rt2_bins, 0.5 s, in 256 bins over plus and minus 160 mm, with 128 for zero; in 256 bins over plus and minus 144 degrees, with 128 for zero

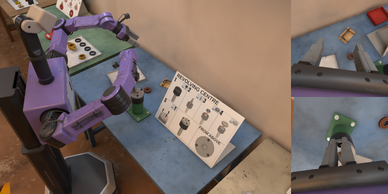R 434 51 977, 1 0 -100, 54 84 1, 13. L 529 315 1102, 75 -15 -65, -19 -98 0, 68. Base. Camera 281 -899 1883, 17 68 -71, 97 -25 -1

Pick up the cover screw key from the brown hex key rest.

0 130 127 128 128 128 166 219 128 128 128 128 128 128 72 128 128 128
